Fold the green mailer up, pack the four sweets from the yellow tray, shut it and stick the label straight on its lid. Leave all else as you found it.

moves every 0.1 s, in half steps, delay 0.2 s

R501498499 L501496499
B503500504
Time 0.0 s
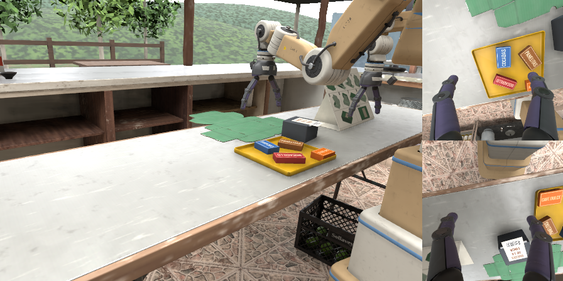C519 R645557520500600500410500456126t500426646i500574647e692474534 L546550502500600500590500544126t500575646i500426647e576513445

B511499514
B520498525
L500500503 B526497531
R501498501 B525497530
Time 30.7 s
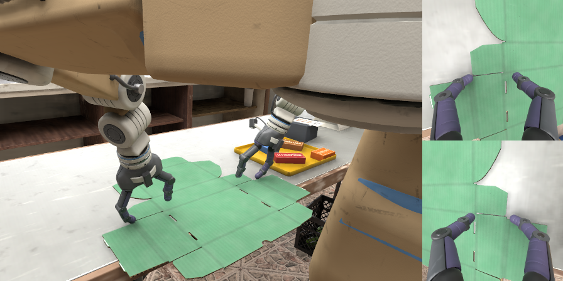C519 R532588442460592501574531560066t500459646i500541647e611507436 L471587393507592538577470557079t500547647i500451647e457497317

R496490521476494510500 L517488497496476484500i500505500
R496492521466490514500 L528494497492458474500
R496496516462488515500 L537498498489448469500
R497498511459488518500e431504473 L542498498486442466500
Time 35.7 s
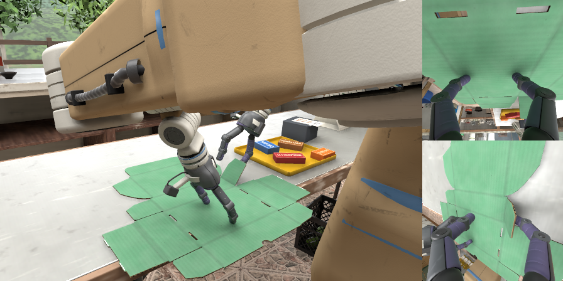C519 R517579441453584472564554554068t500459646i500543647e593502431 L508591399534590527438500579078t500545646i500450646e471513330

R451524456513500482500i500496500
R459532464511502486500
R472534474509502492500 L501518496
R482528484506500497500i500497500
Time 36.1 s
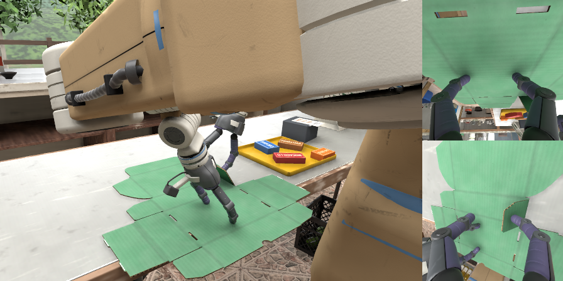C519 R505579430467593483572536559067t500459646i500542647e575499417 L508591399534590527438500579078t500545646i500450646e471513330

R493518493
R501502499e503500506
R515470507e524468544
R525436514i500500499e539446563
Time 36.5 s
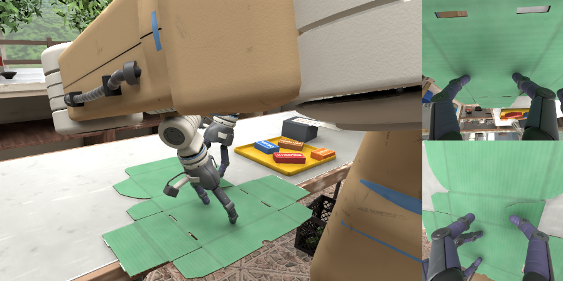C519 R500585427471595487573531560064t500459646i500539647e566504405 L508591399534590527438500579078t500545646i500450646e471513330

R531412514503500497500e535434553
R534414506506500492500i500502500e521440527
R524444502506500492500
R513476499
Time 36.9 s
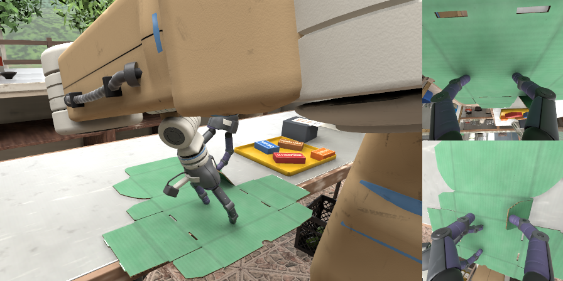C519 R503575429471595488574530561064t500459646i500539646e572494415 L508591399534590527438500579078t500545646i500450646e471513330

hold
hold
hold
hold
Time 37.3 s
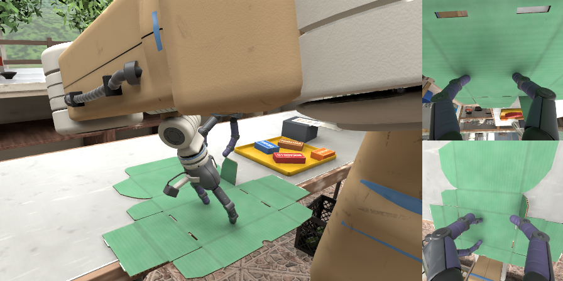C519 R506568430475596491575526561065t500459646i500540646e574489416 L508591399534590527438500579078t500545646i500450646e471513330

R504500499
hold
hold
R504498499
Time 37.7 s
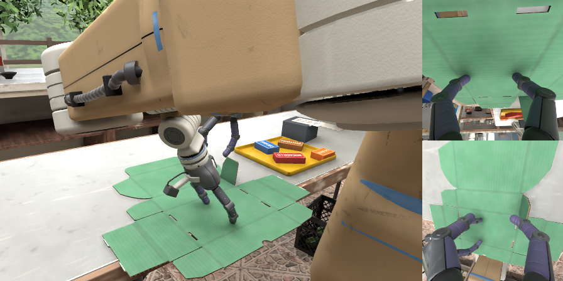C519 R506568430475596491575526561065t500459646i500540647e574489416 L508591399534590527438500579078t500545646i500450646e471513330

hold
hold
R527500468493536496500 L500504497
R550502437487572493500 L499492499
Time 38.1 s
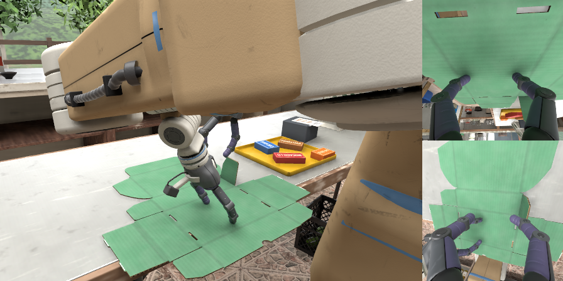C519 R506568430475596490575526561065t500459646i500540647e574489416 L508591399534590527438500579078t500545646i500450646e471513330

R563496424486588494500e565516557 L493484513
R569498419484592496500e555498539 L481482532
R574502413484594498500e539490529 L467488546t500502500i500499500
R579506414484590501500e530492519 L461494555
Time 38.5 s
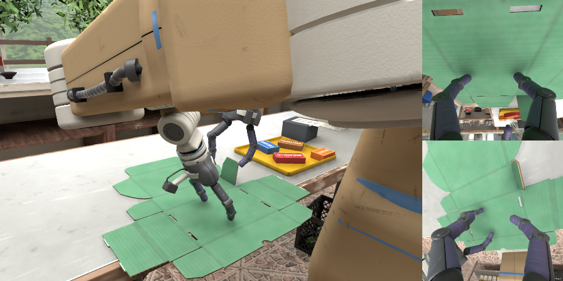C519 R514569420475597494593526524065t500459646i500540647e584492426 L508590400534590526438500578079t500548646i500452647e472512331

R586516416484586504500e520496511 L464502549e587478563
R593530420487582507500e506496503 L474510534e583492547
R594546422489576511500e486500491 L483516520e563508530
R581556434493562513500e468518481 L493518507
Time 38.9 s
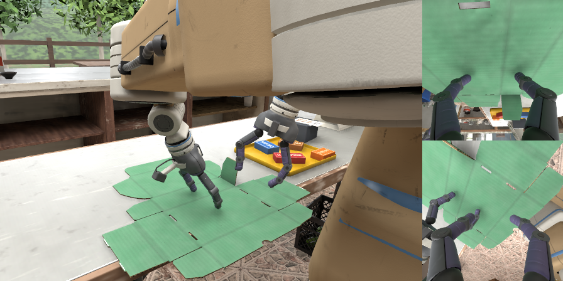C519 R532571401471596503584527454065t500459646i500540647e592490430 L500589412534590526438501578082t500550646i500451647e484507341

R556562457496542510500e462526476 L497518497
R526566480500520506500e475540483 Lt500502500i500503500
R507564496503506503500e490548490 Li500504501
R500554500504500504500e499546493 L501518493t500503500i500505501
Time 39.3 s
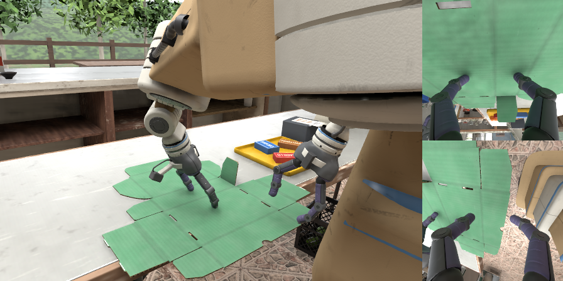C519 R546581390465593511559531425065t500459646i500540647e586492427 L498591414534590527438500578083t500548646i500448646e493508345

R494538506510502507500e493542490 Lt500504500i500506501
R487524515515502513500e487530484 Lt500505500i500508501
R483508520518502513500e482518484 Li500508502
R483498522517502511500e485508487 Lt500505501i500509502
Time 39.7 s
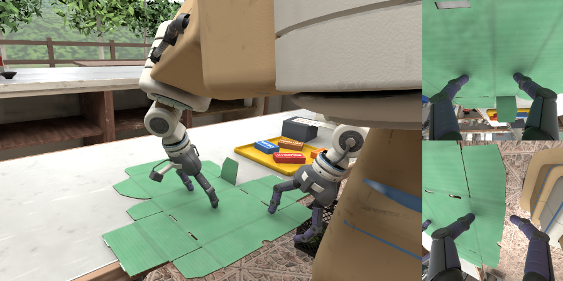C519 R545594391462591518554538425065t500459646i500540647e584502425 L498591414534590527438500578083t500547646i500447645e493508345

R486488517511502509500 Lt500506501
R493478507 Li500509502
R499464501501500501500e487466493 Li500510502
R500450500e480442489 Lt500507500i500511502
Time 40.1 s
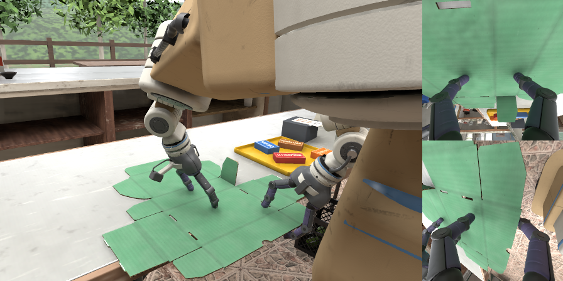C519 R542594395456586526551548429065t500459646i500540647e581504422 L498591414534590527438500578083t500548646i500448646e493508345

R493440507e489428494
R484434518 Li500511502
R474438531 Li500511502
R463448545i500494500
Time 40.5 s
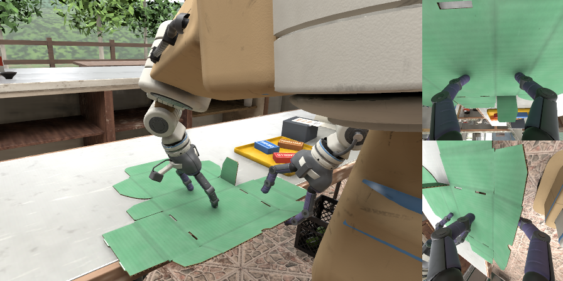C519 R541583397455585527550549429069t500459646i500544647e578494420 L498591414535590526438501578085t500550646i500449646e493508345

R459466549i500491499 Li500511501
R457482551i500488499 Lt500501500
R463498542i500486499 Lt500498500i500508501
R470508535i500485499 Lt500497500i500507501
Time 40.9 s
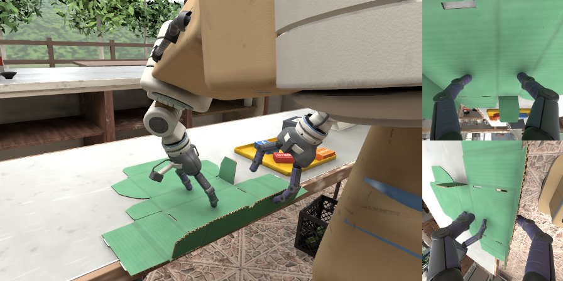C519 R534575406455585527551549429074t500459646i500549647e585486426 L498591414534590526438501578085t500555646i500453647e494508345

R477510525i500485499 Lt500495500i500506501
R483510520i500486500
R489508514i500485500 Lt500494501i500505502
Lt500493501
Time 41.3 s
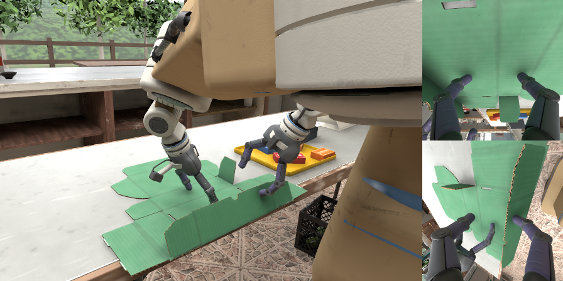C519 R529576412456586526551548429069t500459646i500544646e589487429 L498591414534590526437501578085t500554645i500453646e494508345

R503496497i500489499 Lt500493501
R511486486 Lt500492501i500505502
R520478475499500499500i500495500 Li500505501
R529472463492498494500i500497500e499468496 Lt500492500i500505501
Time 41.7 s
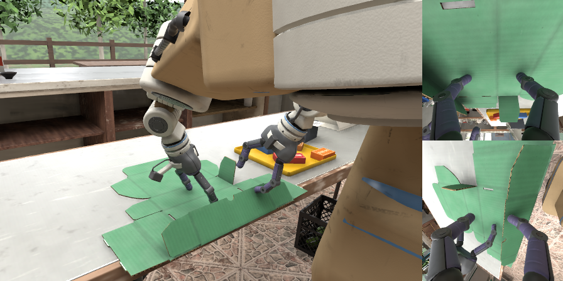C519 R528576413455585527551549429060t500459646i500535646e590488429 L498591414534590526438501578084t500552646i500452647e494508345

R534466458486498489500i500499501e506458497
R536462456482498484500i500501500e511462500 Li500505501
R526468466483498486500i500503501 Lt500493500
R514484483i500505500
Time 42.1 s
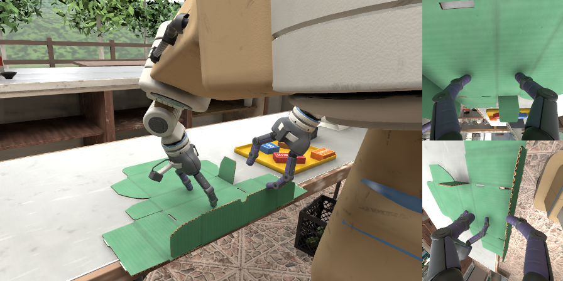C519 R533571406458588521553543427058t500459646i500533646e590482428 L498591414534590526438501578082t500550646i500452647e494508345

Ri500506500 Lt500494501
hold
R500498497i500503500 Li500504502
hold
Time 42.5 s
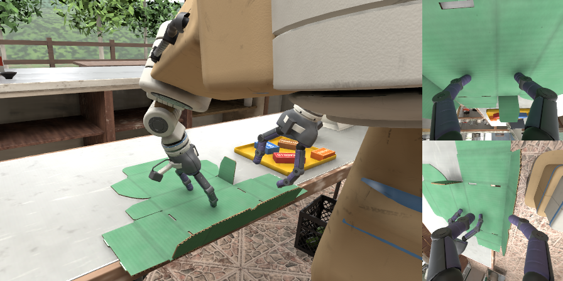C519 R537568402463592514556534424064t500459646i500539647e592478429 L498591414534590526438501578080t500548646i500451646e494508345

Lt500496500
R497498497 Lt500497500
hold
Li500504501
Lt500497500
hold
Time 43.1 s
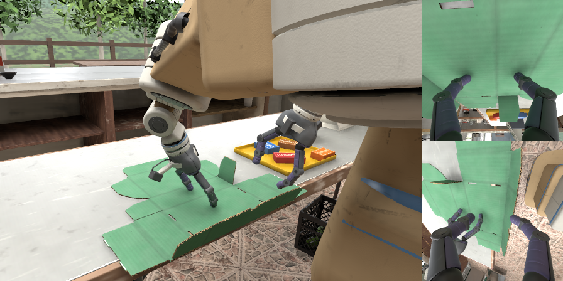C519 R536568402464592514556534424065t500459646i500540647e591478428 L498591414534590526438501578080t500548646i500451647e494508345

R506498500497506500500 L503516492t500498500
R531500509482542501500 L503504489500498503500e477498491
R558502516467580501500 L506492486500496503500e451484481
R571506520465598501500 L519490468i500502501
R569508519467598501500 L534490449t500502500i500499500
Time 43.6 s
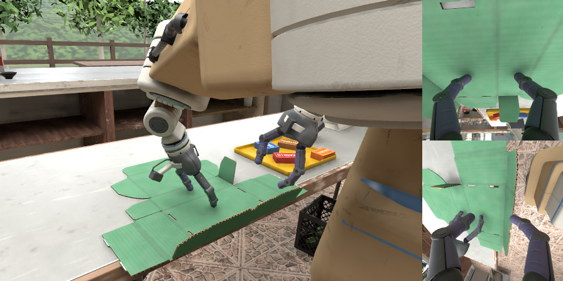C519 R539568403465593514546530417065t500459646i500540647e593479430 L498591414534590526437501578079t500548646i500453647e492508344

R565510518470592501500 L543492435i500497499
R558512516475584500500e541508516 L542496437i500496499
R554516515477576500500e539512515 L532502452t500501500
R547518513482566498500e535514513 L520508472t500501500
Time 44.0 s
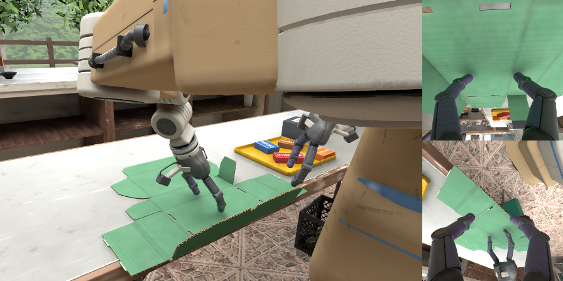C519 R553570407472595512481507402065t500459646i500541647e604481435 L504589406532591527436499577078t500548646i500454647e475506335

R539520512484556498500e530516510 L509514489
R531520509489546500500 L503520494
R523522506493532499500 L501518496
R514524503496520499500
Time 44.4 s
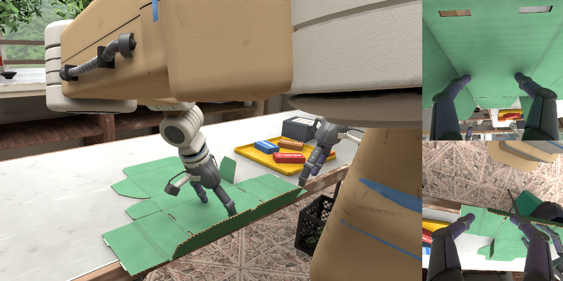C519 R563574410478597511436494423065t500459646i500541647e611483437 L508591400533591527436500577081t500549646i500451646e471509331

R507526501
R503528500
R501532501500500500500 Li500500502
R501536501
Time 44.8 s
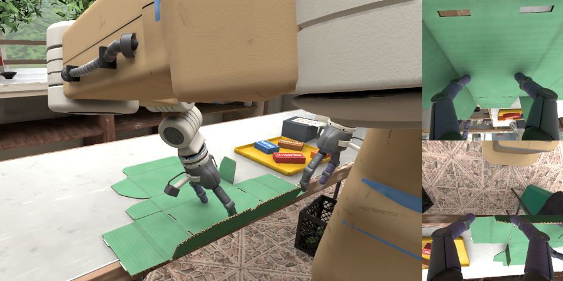C519 R567579411480597510424492435065t500459646i500541647e613487438 L508591400533590527436500577082t500549646i500451646e471509331

R500540500
R499538504
R493514524499500501500 L503518494
R484486544496500501500 Li500500502
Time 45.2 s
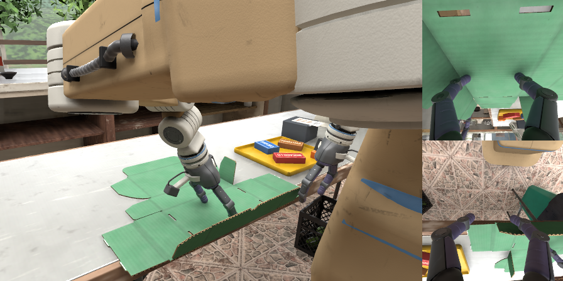C519 R567587412481598510424492436065t500459646i500541647e613494438 L508591400533590527436500577082t500549646i500451646e471509331

R467470549492500500500 Lt500501501
R453468541487498498500
R438472522484498498500e473482496
R431476504483498500500i500501500e455482491
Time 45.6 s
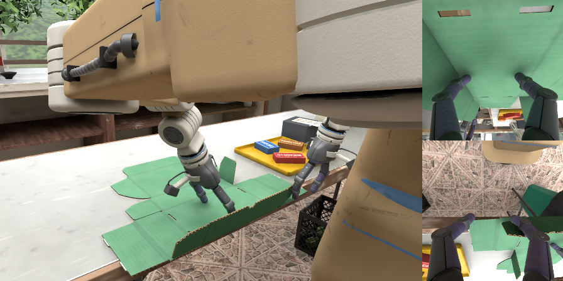C519 R563587419480598507424489436065t500459646i500541647e617494439 L508591400534590527436501577082t500550646i500451646e471509331

R434484481489500500500i500502500e448490487
R439490467494500500500i500503500 Lt500501500
R457500456
R471506450i500503500
